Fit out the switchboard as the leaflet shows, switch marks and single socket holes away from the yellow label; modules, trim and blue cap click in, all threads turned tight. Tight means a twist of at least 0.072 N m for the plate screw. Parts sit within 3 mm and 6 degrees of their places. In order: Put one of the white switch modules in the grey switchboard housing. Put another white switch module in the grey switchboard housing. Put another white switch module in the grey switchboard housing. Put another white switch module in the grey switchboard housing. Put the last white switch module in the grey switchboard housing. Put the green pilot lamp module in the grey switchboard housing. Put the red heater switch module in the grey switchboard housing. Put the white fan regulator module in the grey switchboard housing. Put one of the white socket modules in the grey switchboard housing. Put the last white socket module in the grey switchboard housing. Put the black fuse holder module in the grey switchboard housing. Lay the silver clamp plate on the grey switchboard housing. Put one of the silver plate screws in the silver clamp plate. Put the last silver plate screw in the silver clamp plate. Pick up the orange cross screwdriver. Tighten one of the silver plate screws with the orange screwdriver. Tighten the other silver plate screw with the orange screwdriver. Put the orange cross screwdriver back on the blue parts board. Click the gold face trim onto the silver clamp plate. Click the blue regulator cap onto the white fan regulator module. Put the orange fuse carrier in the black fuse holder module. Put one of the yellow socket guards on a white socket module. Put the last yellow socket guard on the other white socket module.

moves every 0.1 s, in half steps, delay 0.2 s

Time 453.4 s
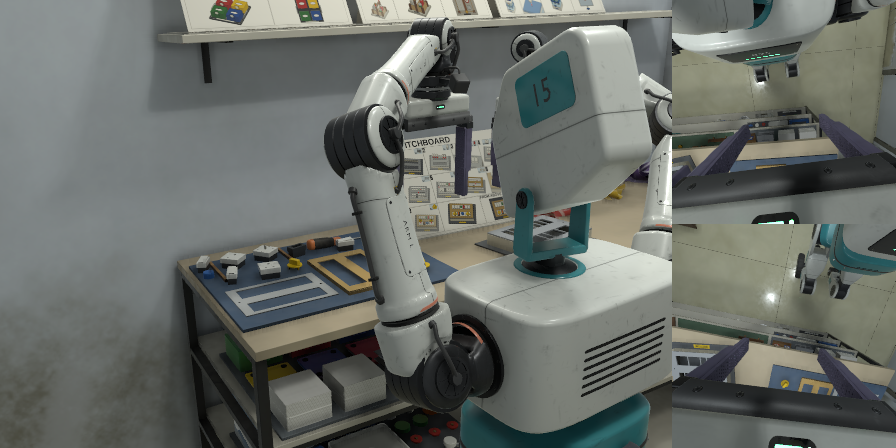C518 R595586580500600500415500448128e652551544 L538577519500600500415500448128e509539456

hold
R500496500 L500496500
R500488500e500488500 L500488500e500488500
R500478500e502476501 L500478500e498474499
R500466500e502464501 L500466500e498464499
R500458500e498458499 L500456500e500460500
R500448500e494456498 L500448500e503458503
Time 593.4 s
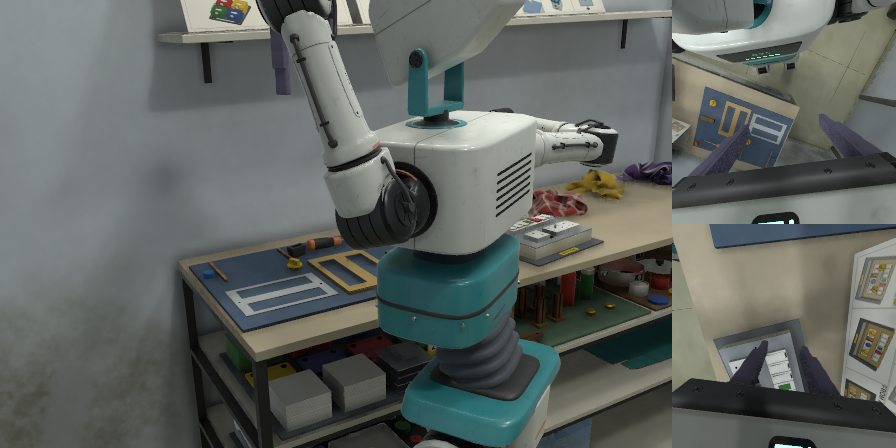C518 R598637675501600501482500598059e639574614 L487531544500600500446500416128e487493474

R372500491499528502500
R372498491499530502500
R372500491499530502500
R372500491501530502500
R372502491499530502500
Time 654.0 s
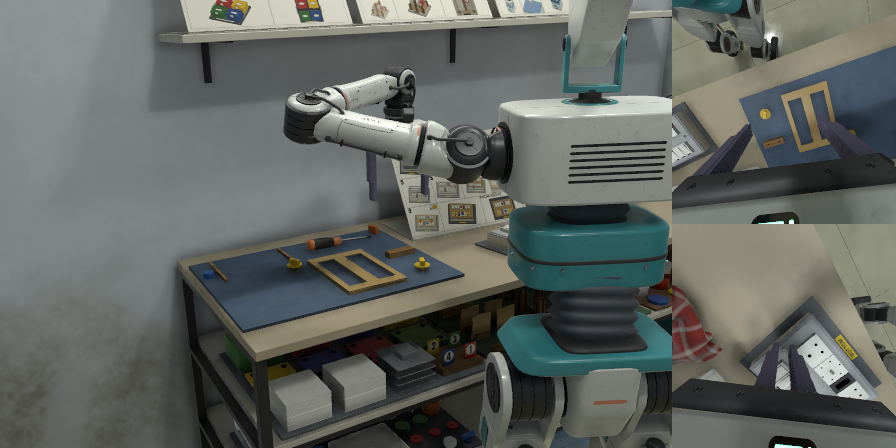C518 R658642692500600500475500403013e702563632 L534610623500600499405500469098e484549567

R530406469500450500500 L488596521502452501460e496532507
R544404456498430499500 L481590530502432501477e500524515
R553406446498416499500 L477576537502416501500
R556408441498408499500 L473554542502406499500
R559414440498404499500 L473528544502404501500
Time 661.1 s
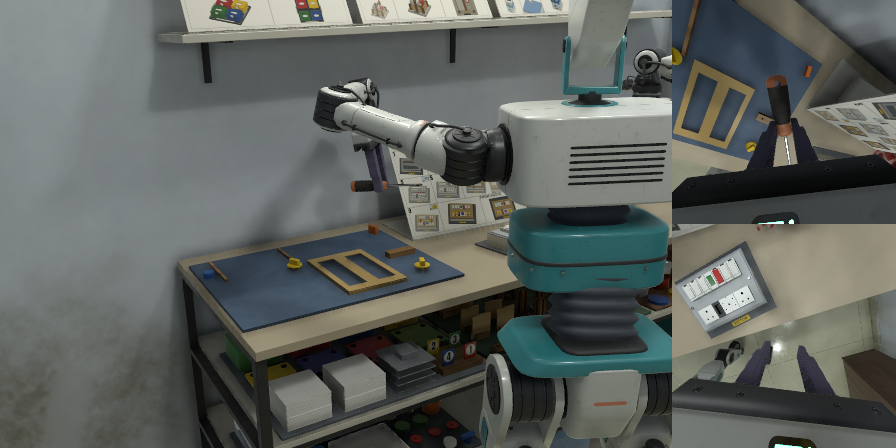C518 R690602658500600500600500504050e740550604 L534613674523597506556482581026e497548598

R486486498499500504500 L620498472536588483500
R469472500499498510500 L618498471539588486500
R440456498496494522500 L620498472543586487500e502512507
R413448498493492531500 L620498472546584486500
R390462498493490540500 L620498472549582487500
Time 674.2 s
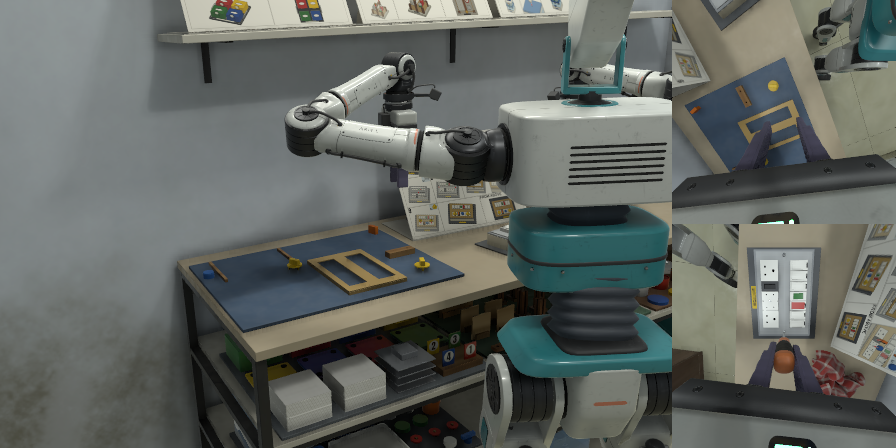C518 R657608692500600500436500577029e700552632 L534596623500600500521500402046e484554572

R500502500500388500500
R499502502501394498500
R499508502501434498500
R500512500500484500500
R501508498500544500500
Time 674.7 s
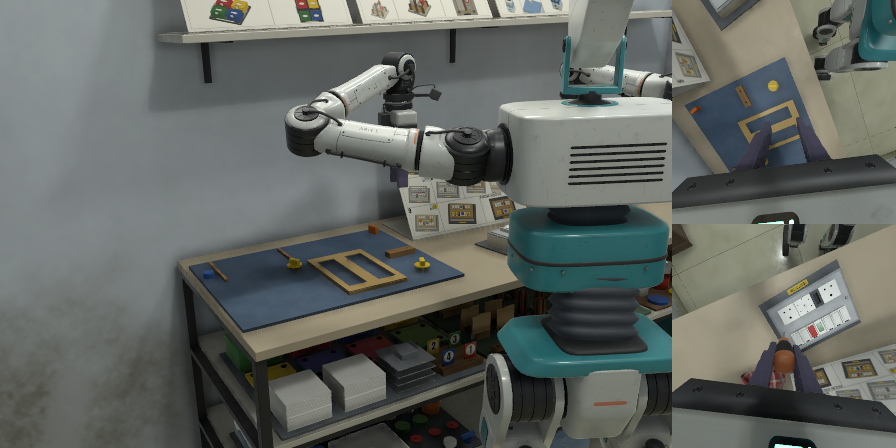C518 R657608693500600500401500488029e699553632 L534596623500600500521500402046e484554572

R502504501500590500500
R502506501500610500500
R500504500500616500500
R500504500500614500500
R500504500500614500500
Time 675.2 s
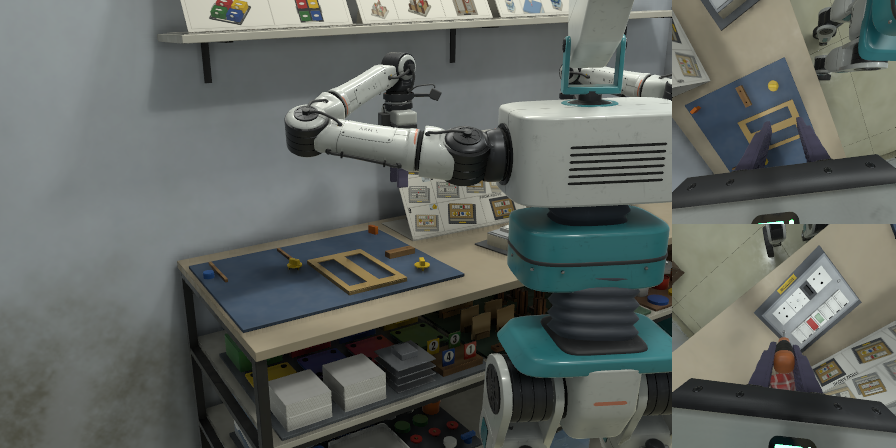C518 R657609693500600500407500538029e700553632 L534596623500600500521500402046e484554572

R500504500500614500500
R500504500500614500500e503494497
R500504500500614500500
R500504500500614500500
R500504500500612500500
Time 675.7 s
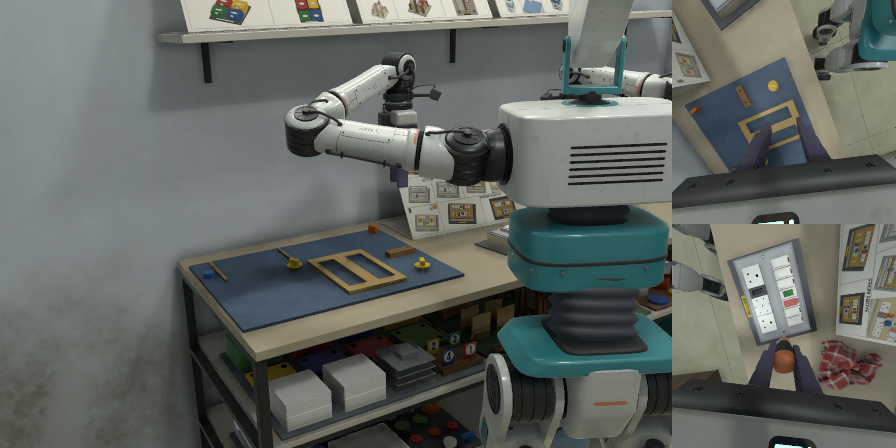C518 R657609692500600500490500599029e700552632 L534596622500600500521500402046e484554572

R500504500500612500500
R500504500500614500500
R500504500500614500500
R500504500500614500500
R500504500500614500500e503490497
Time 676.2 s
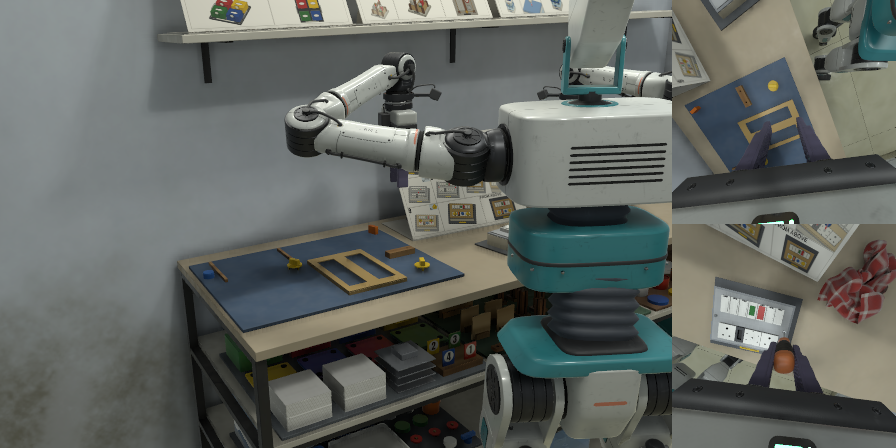C518 R657609692500600500588500548029e700551632 L534596622500600500521500402046e484554572

R500504500500614500500
R500504500500614500500
R499504502500612500500
R499504502500612500500
R499504502500614500500
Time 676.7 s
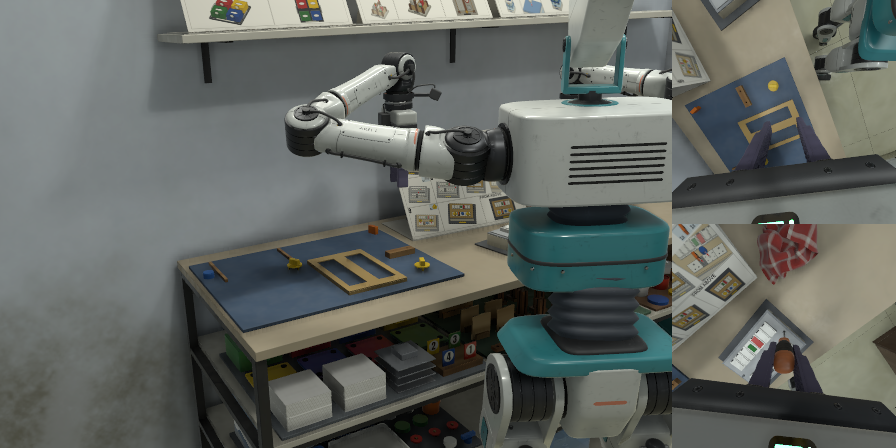C518 R657610692500600500584500446029e700549631 L534596623500600500521500402046e484554572

R500502500500614500500
R499502502500612500500
R499504502500604500500
R499502502500566500500
R500502500500524500500
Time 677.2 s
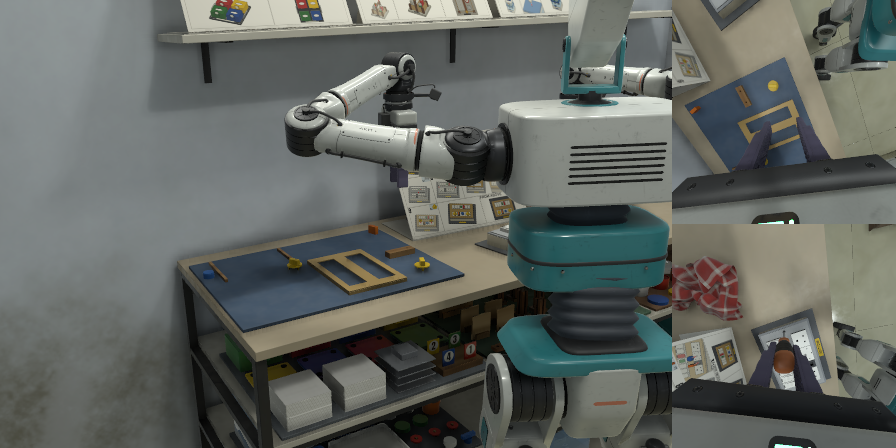C518 R657610692500600500494500400029e700548631 L534596622500600500521500402046e484554572

hold
hold
R500496500
R500490500500492500500
R500488500500452500500
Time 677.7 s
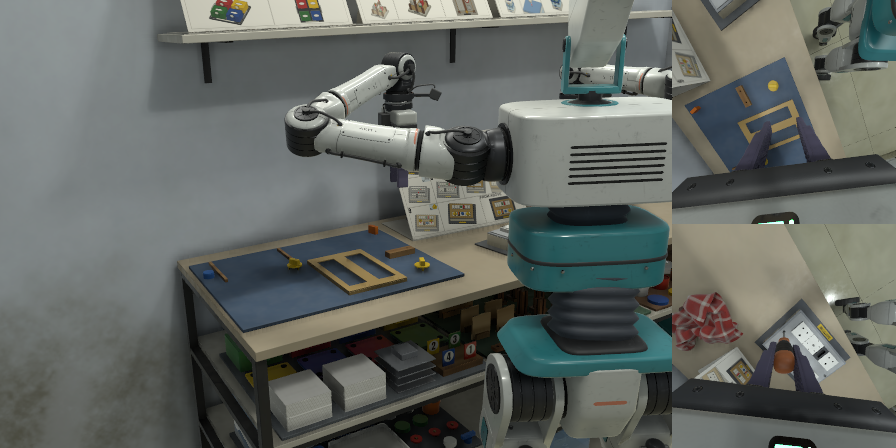C518 R657609692500600500474500403029e700548631 L534596623500600500521500402046e484554572

R498492499500410500500
R498498499500390500500
R500500500500388500500
R502500501502388501500
R500498500502388501500
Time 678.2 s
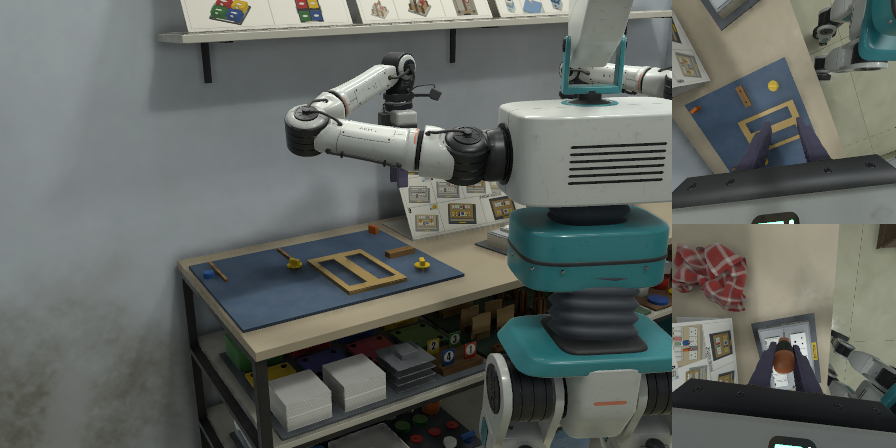C518 R657608692500600499550500413029e699549631 L534596623500600500521500402046e484554572

R500500500500386500500
R500500500500386500500
R500500500500388500500
R502500499502388501500
R500498500502386501500
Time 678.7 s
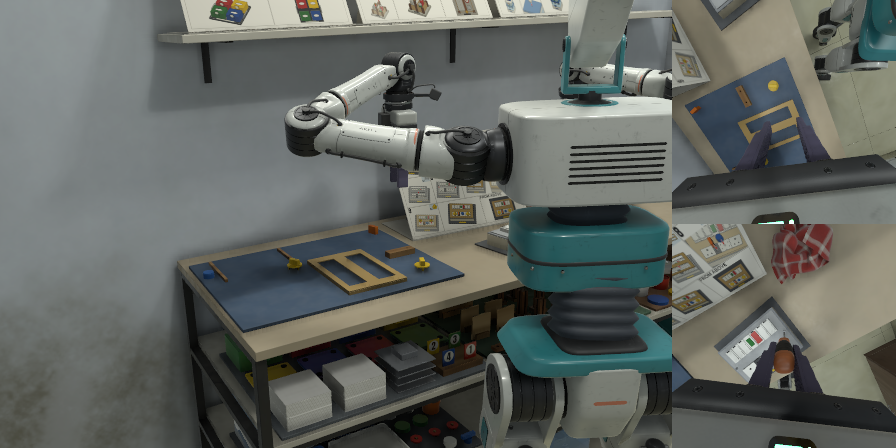C518 R657608692500600500600500491029e700550631 L534596623500600500521500402046e484554572

R500498500500386500500
R500500500501388498500e496494501
R500500500500388500500
R500498500500386500500
R500500500500386500500
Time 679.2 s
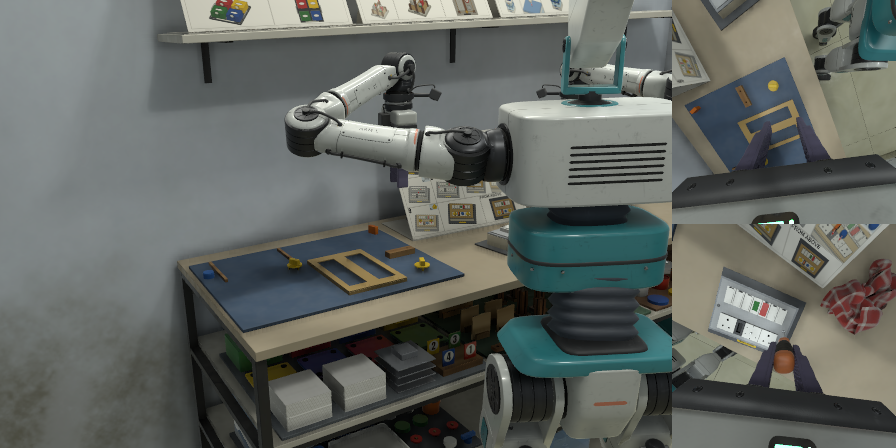C518 R657608692500600500556500583029e700551631 L534597623500600500521500402046e484554572

R500500500500386500500
R500500500500388500500
R500500500500388500500
R500500500501386498500
R500500500501386498500
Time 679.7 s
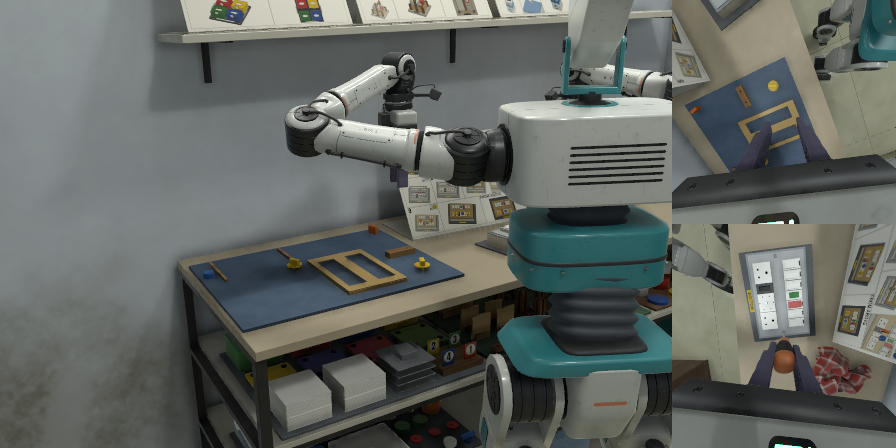C518 R657608692499600500445500584029e700552632 L534596623500600500521500402046e484554572

R500500500500388500500
R499500502500388500500
R499502502500394500500
R498508499500434500500
R500512500500486500500
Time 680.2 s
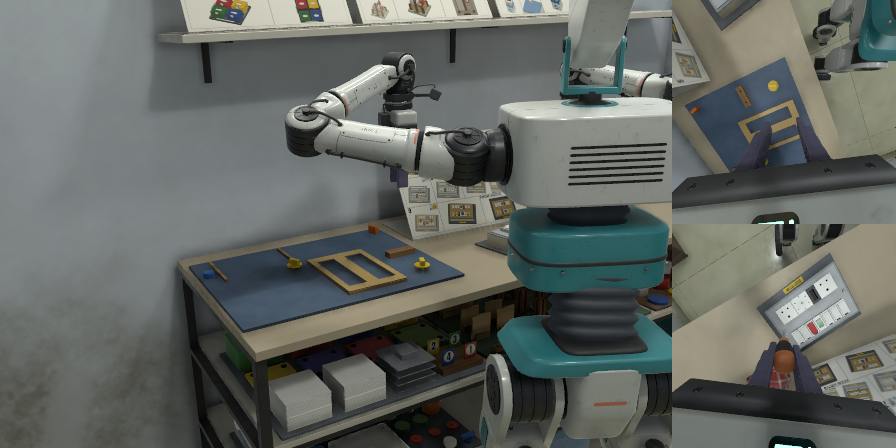C518 R657608693500600500400500494029e699553632 L534596623500600500521500402046e484554572

R502508501500544500500
R500504500500590500500
R500504500500610500500
R500504500500614500500
R501502498500614500500
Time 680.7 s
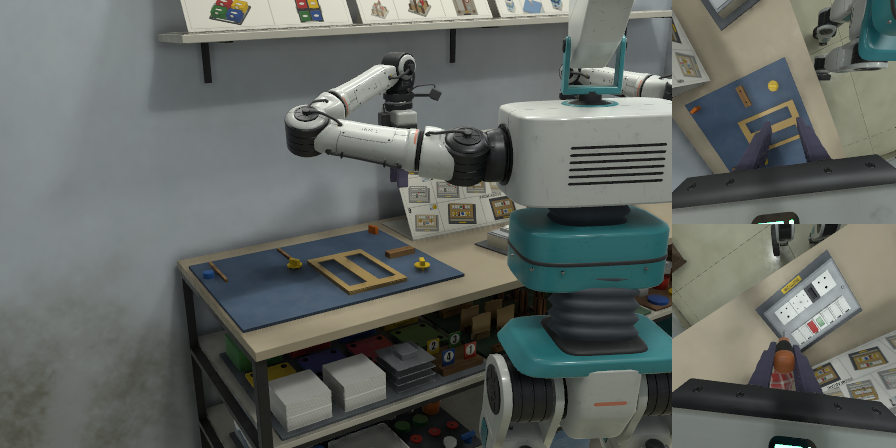C518 R657610693500600500408500539029e700553632 L534596623500600500521500402046e484554572

R501504498500614500500e505490495
R500502500500612500500
R500502500500612500500
R500502500500612500500
R500502500500614500500
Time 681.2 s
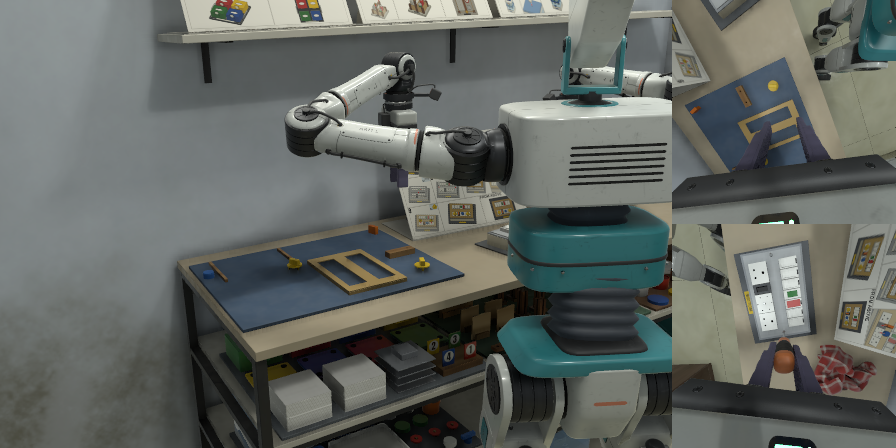C518 R657610692500600500490500599029e700552632 L534596623500600500521500402046e484554572

R500502500500614500500
R500502500500612500500
R500502500500612500500
R500502500500614500500
R500502500500614500500
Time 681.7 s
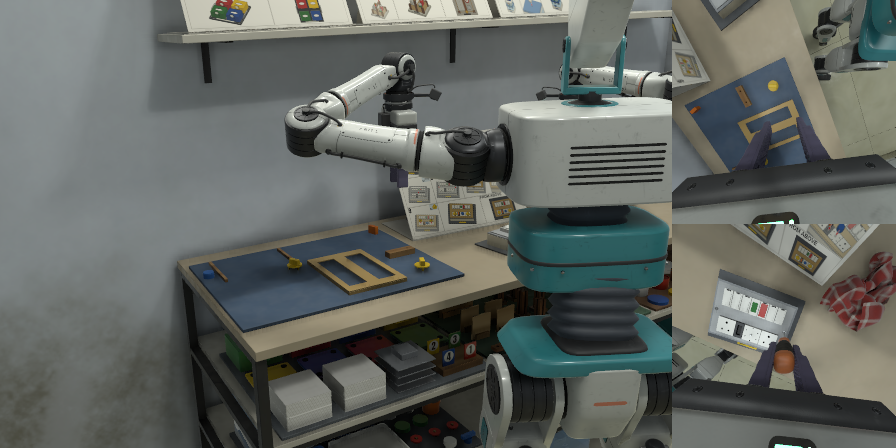C518 R657610692500600500582500557029e700551632 L534596623500600500521500402046e484554572

R500502500500612500500
R500502500500612500500
R500502500500614500500
R500502500500614500500
R499502502500612500500
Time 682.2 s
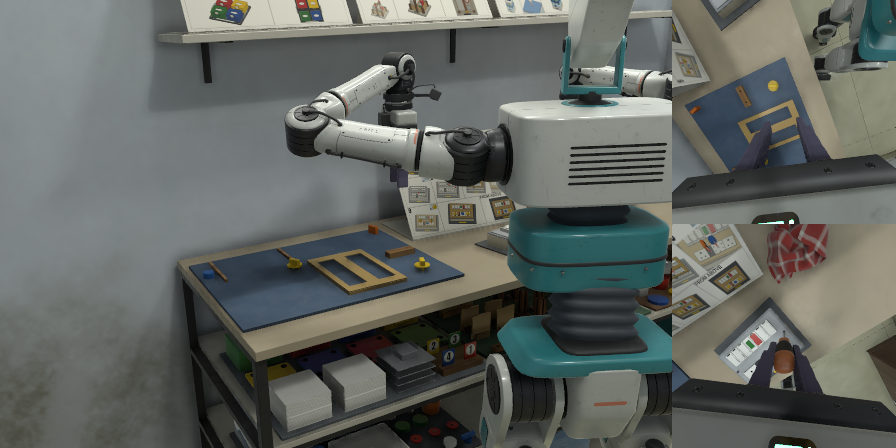C518 R657610692500600500589500455029e700550631 L534596623500600500521500402046e484554572

R499502502500612500500
R499502502500614500500
R500502500500614500500e501488496
R500502500500604500500
R500502500500564500500
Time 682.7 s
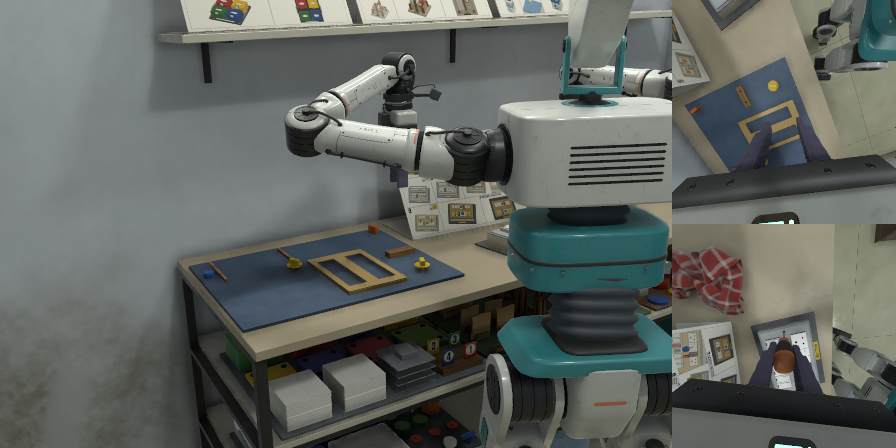C518 R657610692500600500504500400029e700549631 L534596623500600500521500402046e484554572

R499502502500524500500
hold
hold
R500496500
R500490500500492500500
R500488500500452500500
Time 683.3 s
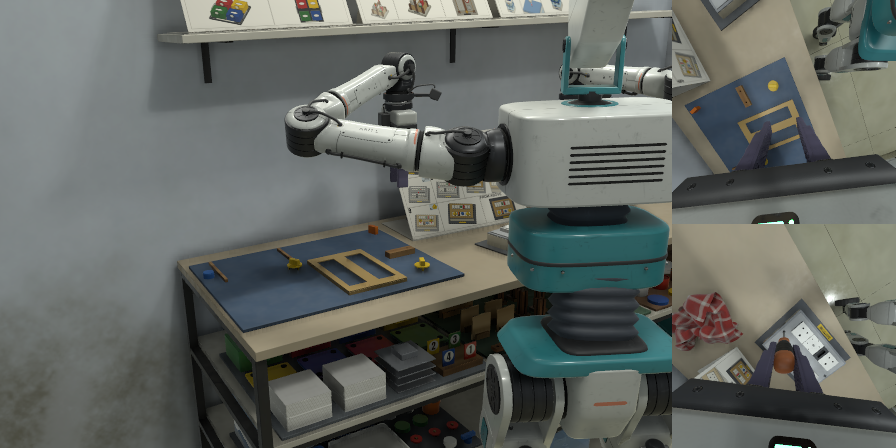C518 R657610692500600500474500403029e699548631 L534596623500600500521500402046e484554572

R500492500500408500500
R500498500500390500500
R500500500500388500500
R500500500502388501500
R500498500502388501500
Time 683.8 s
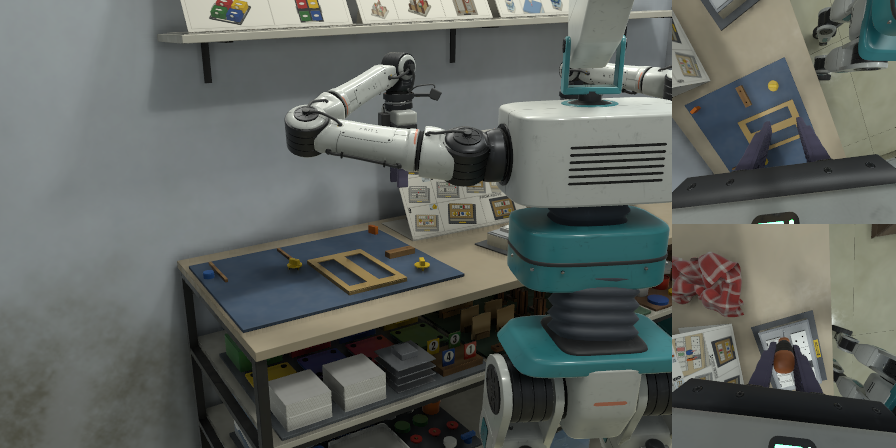C518 R657608692500600500531500405029e699548631 L534596623500600500521500402046e484554572

R500498500500386500500
R501500498500386500500
R500500500500388500500
R502500501500388500500
R500500500500386500500
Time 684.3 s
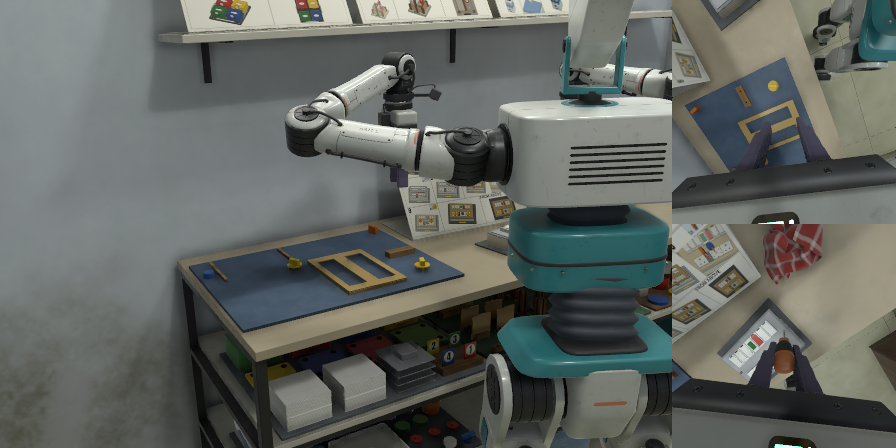C518 R657608692500600500600500491029e700550631 L534596623500600500521500402046e484554572

R500500500500386500500
R500498500500388500500
R500498500500388500500
R500500500500386500500
R500500500500386500500
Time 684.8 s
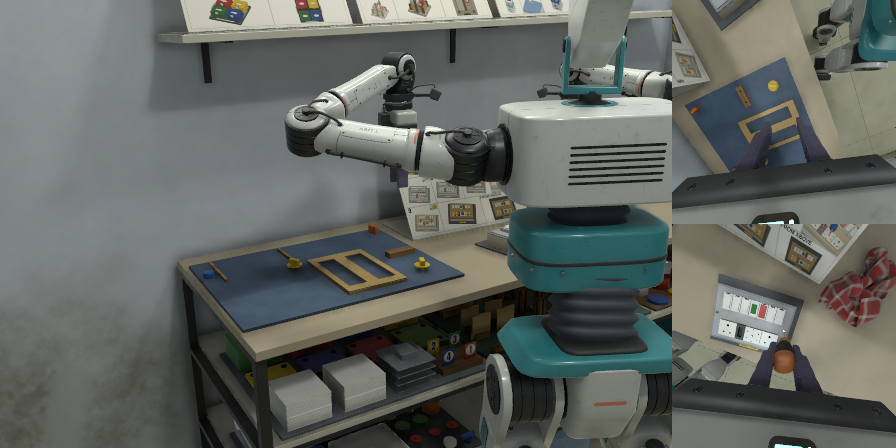C518 R657608692500600500556500583029e700551632 L534596623500600500521500402046e484554572

R500500500500388500500
R500500500500388500500
R500500500500386500500
R502498501500386500500
R500498500500388500500
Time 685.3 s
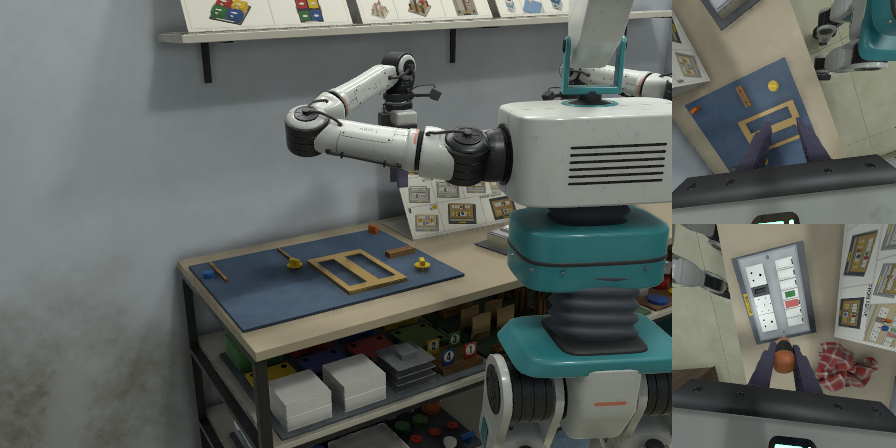C518 R657608692500600500454500589029e700553632 L534596623500600500521500402046e484554572

R500500500500388500500
R500502500500386500500e501494498
R499504502500394500500
R500508500500434500500
R500512500501484498500
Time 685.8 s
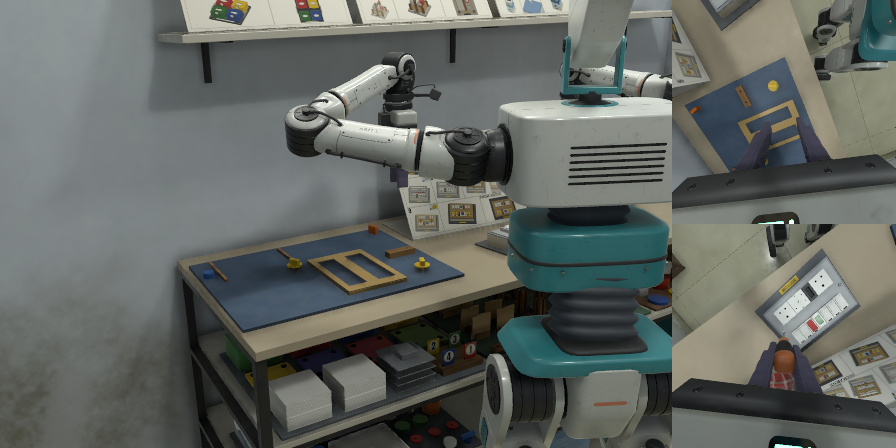C518 R657608693500600500400500503029e699552632 L534596623500600500521500402046e484554572

R500508500502544499500
R500504500500590500500
R502506501499610502500
R500504500500614500500
R500502500500614500500
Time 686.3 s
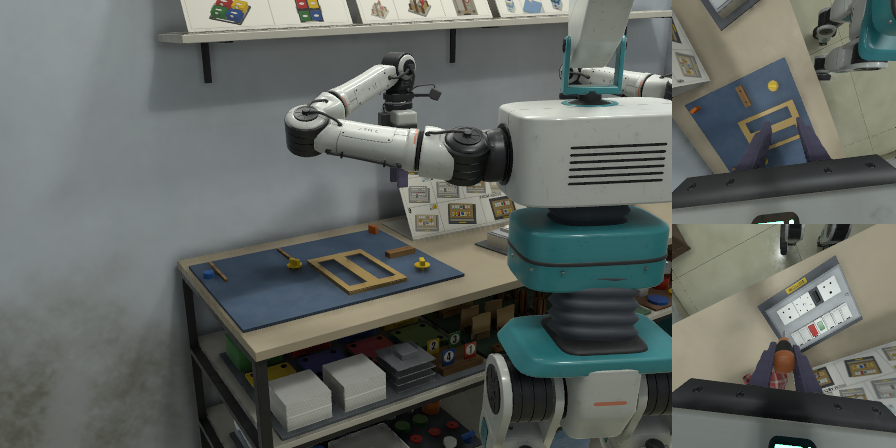C518 R657610692500600500402500517029e700553632 L534596622500600500521500402046e484554572

R500504500500614500500
R500502500500614500500
R500502500500614500500
R500502500500614500500
R500502500500612500500
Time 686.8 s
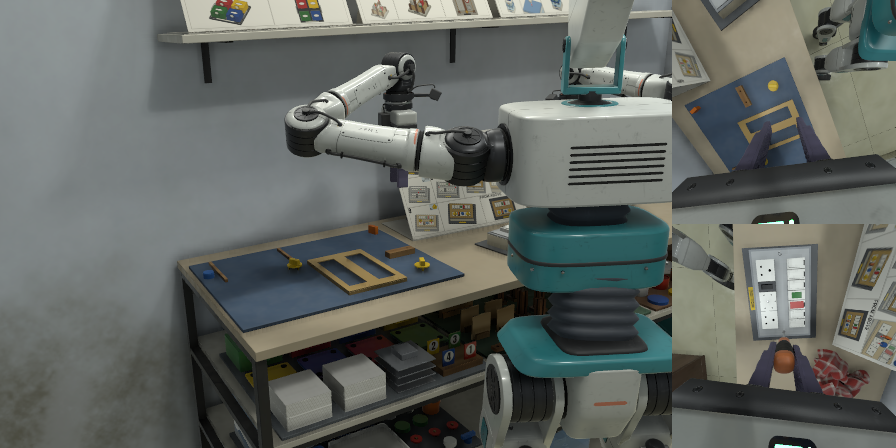C518 R657610692500600500479500598029e700553632 L534596623500600500521500402046e484554572

R500502500500612500500
R500502500500614500500
R500502500500614500500
R500502500500612500500
R500502500500612500500e501492498
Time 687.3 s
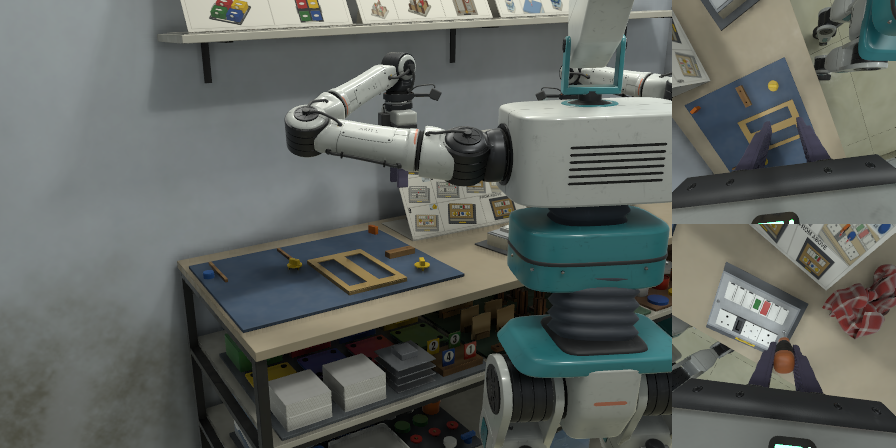C518 R657610692500600500576500565029e700552632 L534596623500600500521500402046e484554572

R500502500500614500500
R500502500500614500500
R498502499500612500500
R499502502500612500500
R499502502500614500500
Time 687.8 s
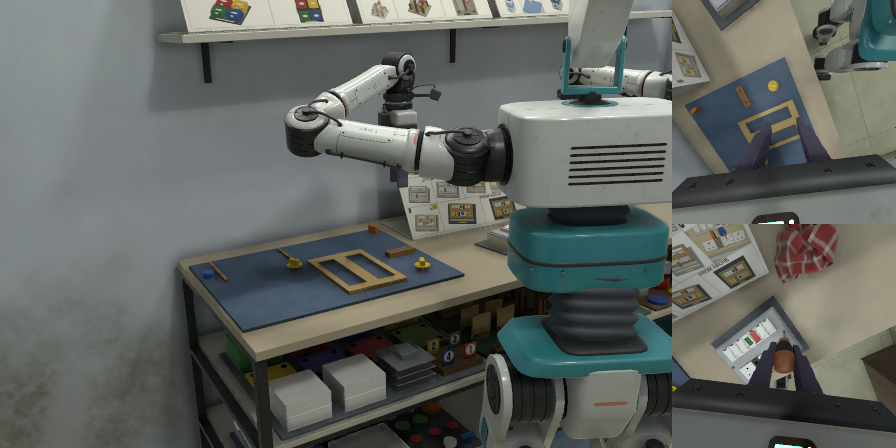C518 R657610692500600500594500465029e700550631 L534596622500600500521500402046e484554572

R499502502500614500500
R500502500500614500500
R500502500500612500500
R499502502500604500500
R499502502500566500500
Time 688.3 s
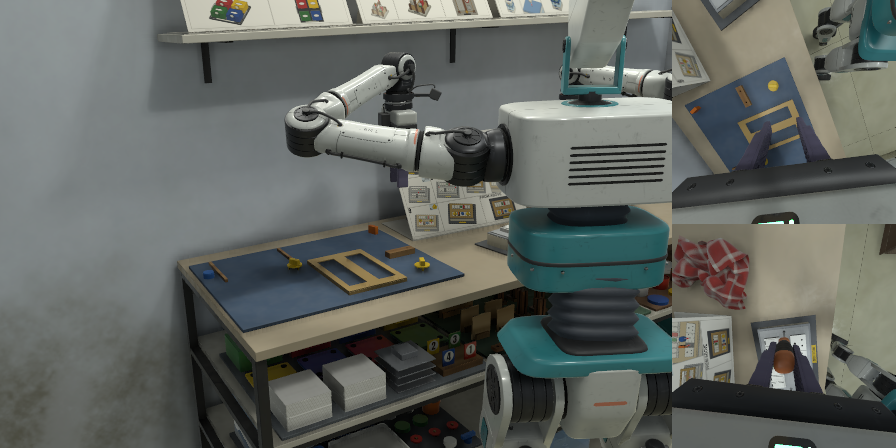C518 R657610692500600500514500401029e700549631 L534596623500600500521500402046e484554572

R500502500500524500500
hold
hold
R499496502
R500490500500492500500
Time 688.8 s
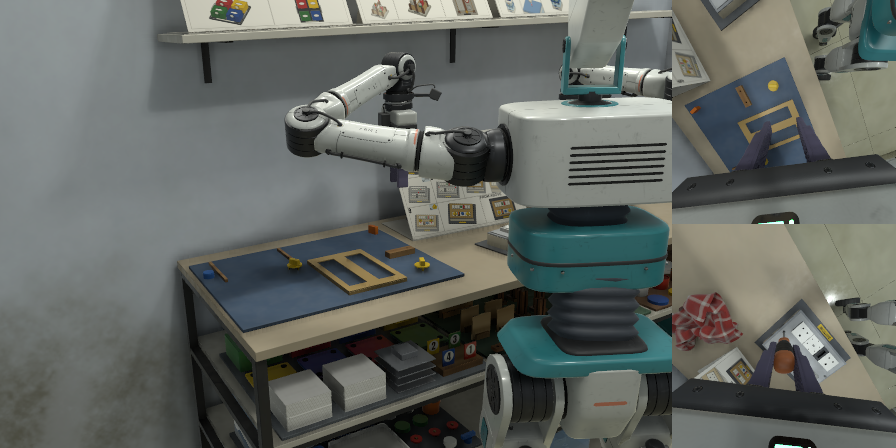C518 R657610692500600500474500403029e700549631 L534596623500600500521500402046e484554572

R500488500500452500500
R500492500500408500500
R500498500500390500500e500500500
R500498500500388500500
R500498500502388501500
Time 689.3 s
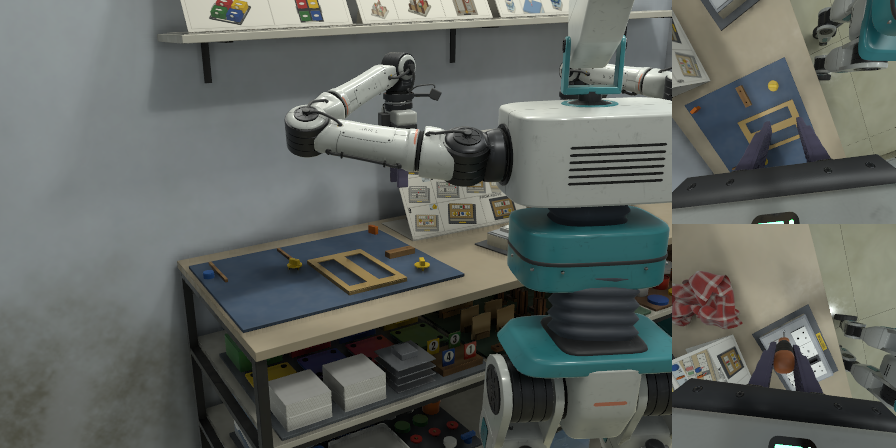C518 R657608692500600500520500402029e699549631 L534596623500600500521500402046e484554572

R500500500502388501500
R502500501500388500500
R500500500500386500500
R500500500500386500500
R501500498500388500500
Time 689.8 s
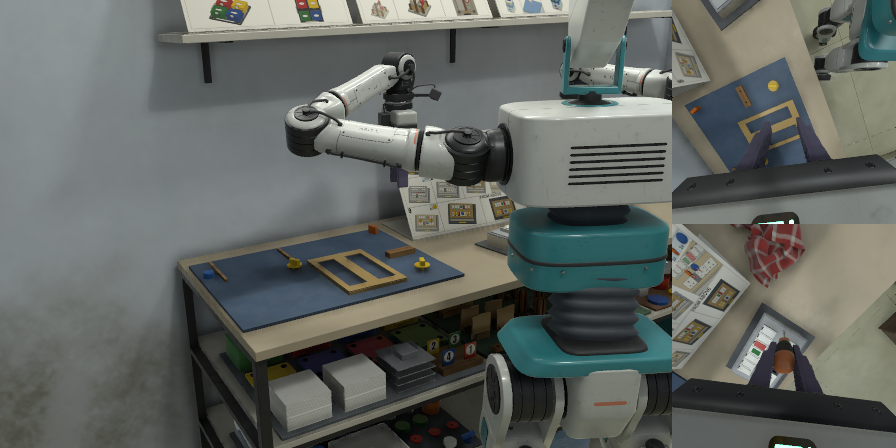C518 R657608692500600500595500470029e700550631 L534596623500600500521500402046e484554572

R500498500500388500500
R500500500500386500500
R500500500500386500500
R500500500500388500500
R500500500500388500500
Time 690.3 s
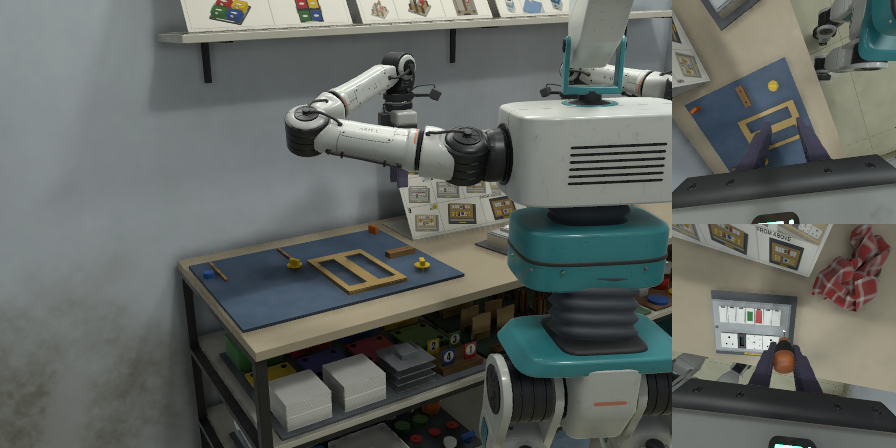C518 R657608692500600500572500569029e700552632 L534596623500600500521500402046e484554572

R500500500500386500500
R500500500500386500500
R500498500500388500500
R500498500500388500500
R500500500500386500500
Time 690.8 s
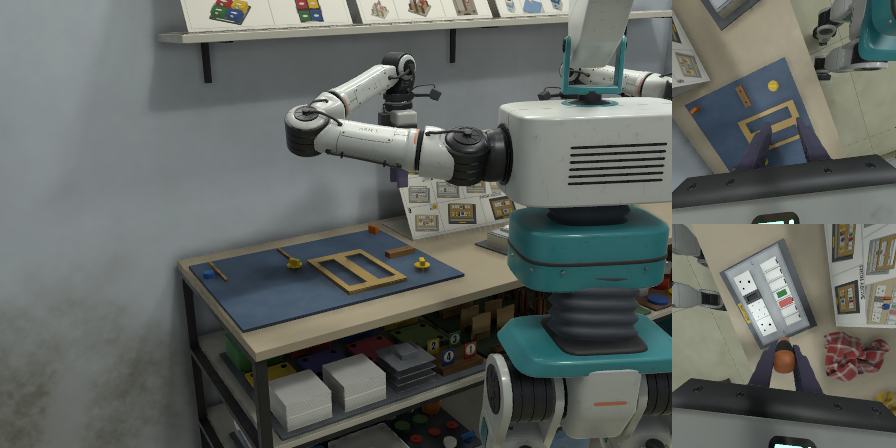C518 R657608692500600500474500597029e700553632 L534596623500600500521500402046e484554572

R500500500500386500500
R500500500500388500500
R500500500500388500500e501496498
R499504502500394500500
R499508502500434500500
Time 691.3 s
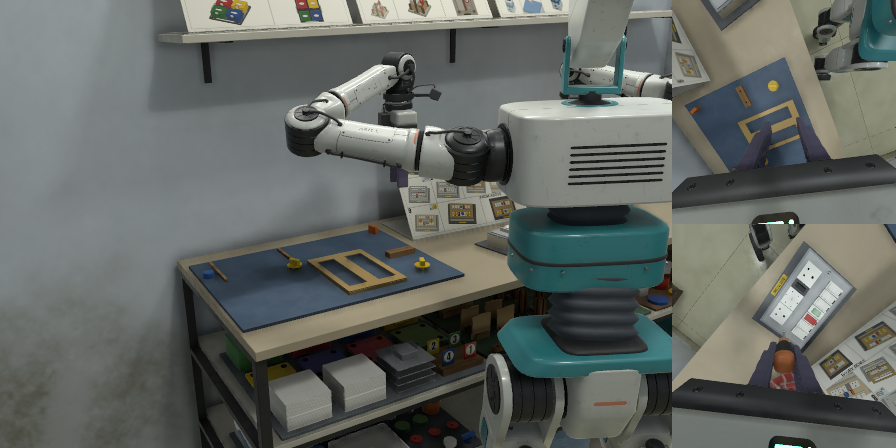C518 R657608692500600500403500524029e700553632 L534596623500600500521500402046e484554572

R500512500500484500500
R501508498502544501500
R501504498500590500500
R500506500500610500500
R500504500500614500500
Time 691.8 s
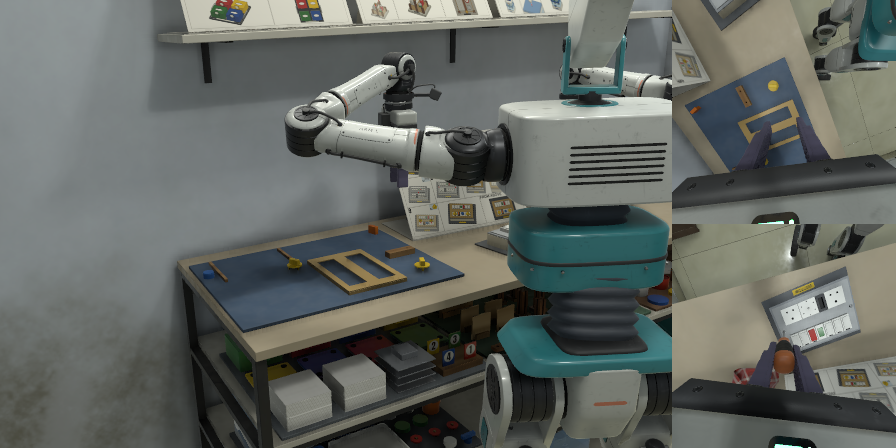C518 R657610692500600501400500508029e700554632 L534596622500600500521500402046e484554572

R500502500500614500500
R500504500499614502500
R500502500500612500500
R500502500500612500500
R500502500500612500500
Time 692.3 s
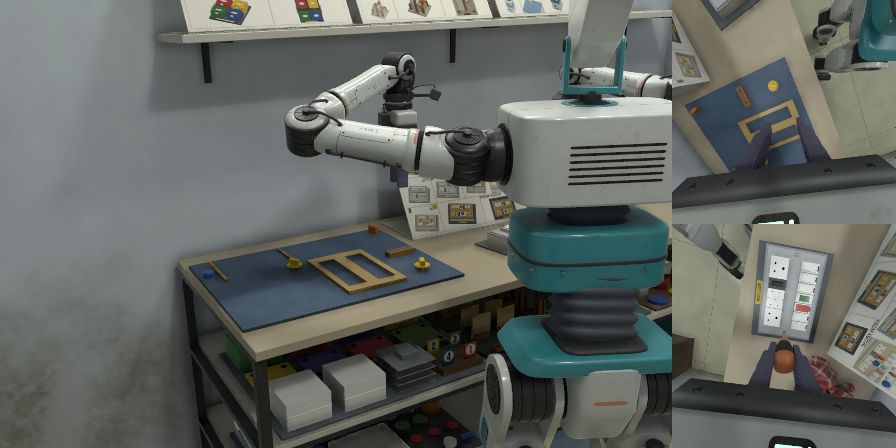C518 R657610692500600500459500591029e700553632 L534596623500600500521500402046e484554572

R500502500500614500500
R500502500500614500500e501492498
R500502500500612500500
R500502500500612500500
R500502500500612500500
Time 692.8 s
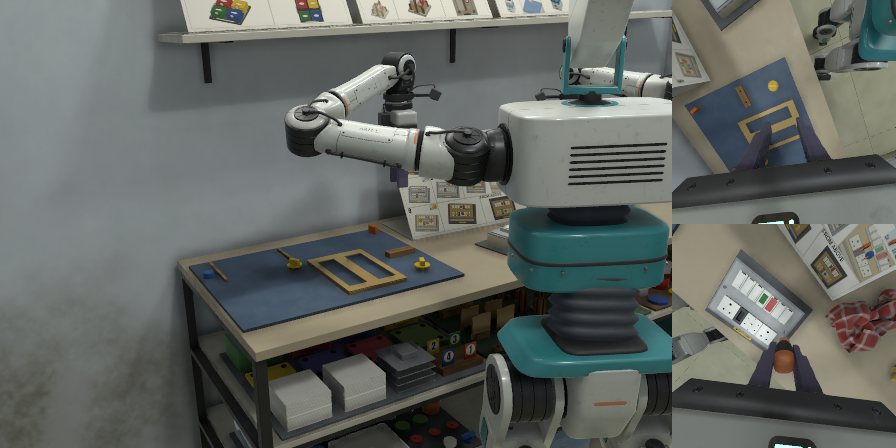C518 R657610692500600500560500580029e700552632 L534596623500600500521500402046e484554572

R500502500500612500500
R500502500500614500500
R500502500500614500500
R499502502500612500500
R499502502500612500500
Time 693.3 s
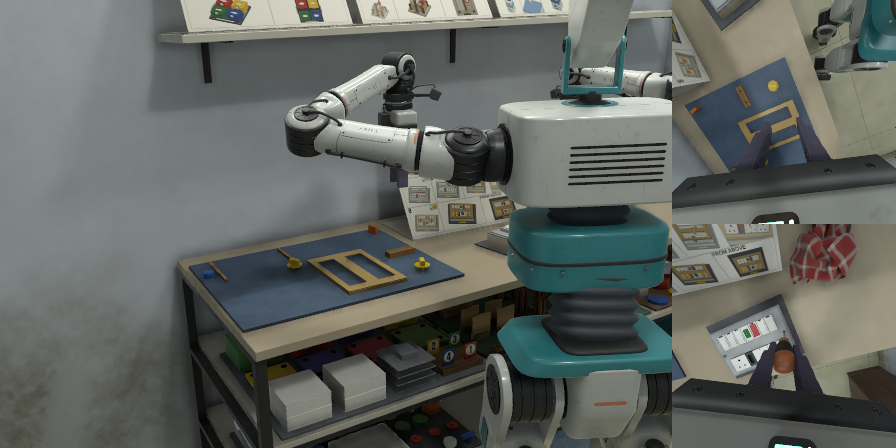C518 R657610692500600500599500486029e700551631 L534596623500600500521500402046e484554572

R499502502500614500500
R500502500500614500500e501492498
R499502502500612500500
R499502502500612500500
R500502500500606500500
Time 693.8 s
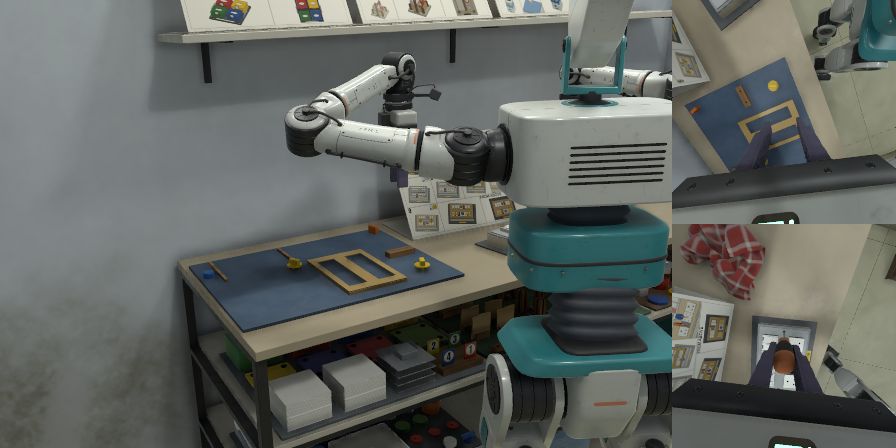C518 R657610692500600500545500411029e700550631 L534596623500600500521500402046e484554572

R500502500500566500500
hold
hold
R500502500500500500500
hold
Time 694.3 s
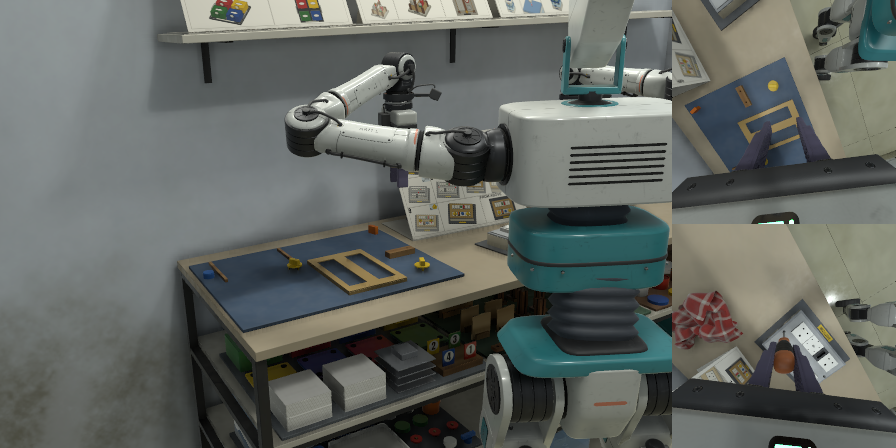C518 R657610692500600500476500403029e700549631 L534596623500600500521500402046e484554572

hold
R500496500
R500490500500492500500
R499488502500452500500
R500492500500410500500
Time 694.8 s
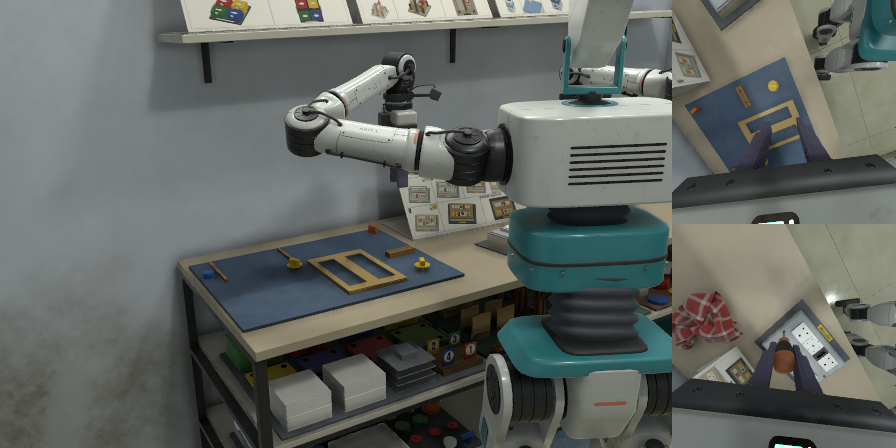C518 R657609692500600500478500403029e700549631 L534596623500600500521500402046e484554572

R500498500500390500500
R500498500500388500500
R500500500500388500500
R500500500502386501500
R500500500502386501500
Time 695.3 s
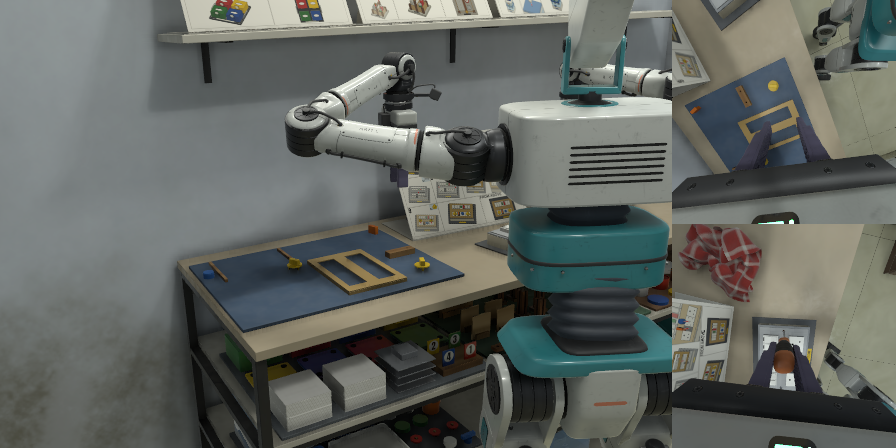C518 R657608692500600500568500426029e699550631 L534596623500600500521500402046e484554572

R501498498500388500500
R501498498500388500500
R500500500500386500500
R502500501500386500500
R500500500500388500500e501496498
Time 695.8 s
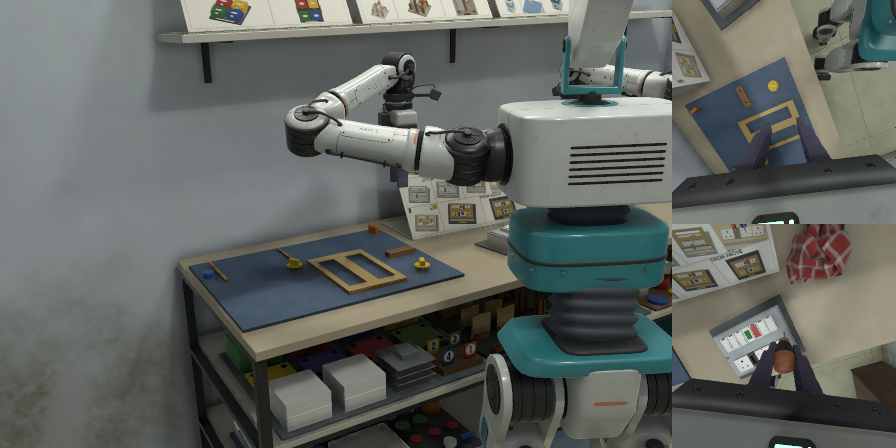C518 R657608692500600500597500524029e700551632 L534596623500600500521500402046e484554572

R500500500502388501500
R500498500502386501500
R500500500500386500500
R500500500500388500500
R499500502500388500500
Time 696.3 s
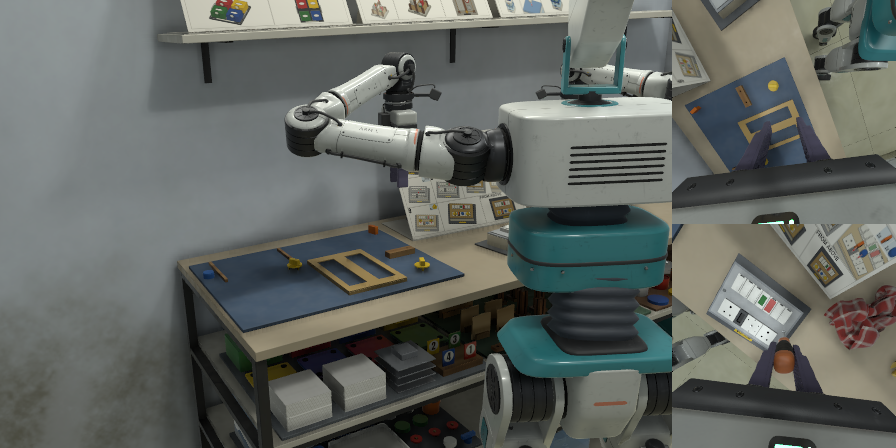C518 R657608692499600500525500597029e700552631 L534596623500600500521500402046e484554572

R500500500501386498500
R500500500501386498500
R500498500500388500500
R500498500500388500500
R500500500500386500500
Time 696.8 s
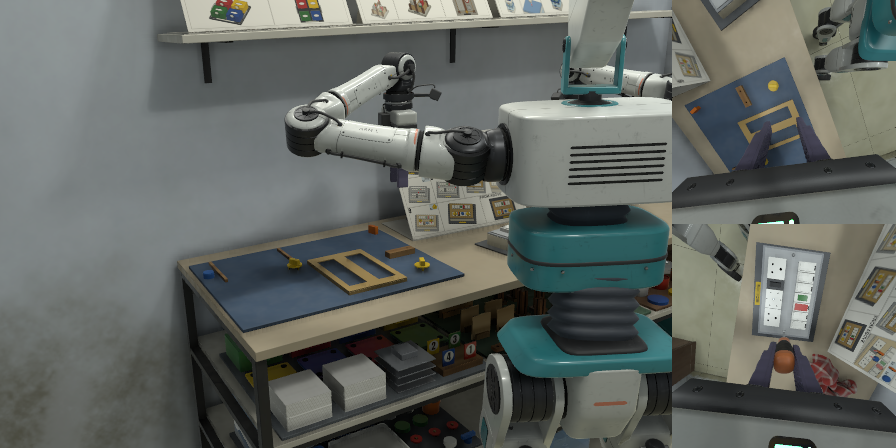C518 R657608692500600500428500569029e700553632 L534596623500600500521500402046e484554572

R500502500501386498500
R498504499501396498500
R498508499500434500500
R500512500500484500500
R502508501500544500500
